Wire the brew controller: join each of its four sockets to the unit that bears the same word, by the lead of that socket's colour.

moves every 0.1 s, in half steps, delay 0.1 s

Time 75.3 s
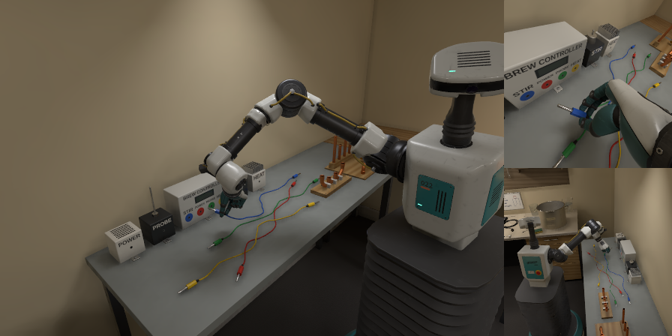C524 R469643483464593505539510592007t515533625i525556626m507555625r490542557l478541552e527548492

R534512504486540504500
R520506502493522504500
R510502501498510501500
hold
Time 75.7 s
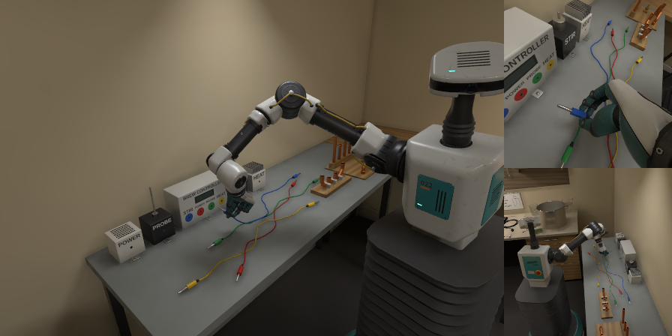C524 R475645484462592507560519578007t515533625i525556626m507555625r490543556l478542551e528550498

hold
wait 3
R502494499
hold
hold
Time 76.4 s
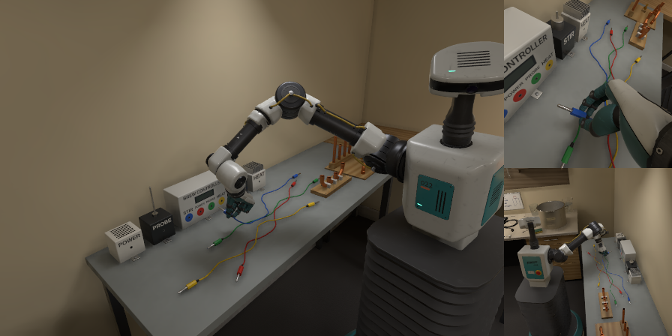C524 R475645484462592508561518577007t515533625i525556626m507555625r490543556l478542551e527550497

R502496501
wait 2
B503499500
B512495501
B523489502
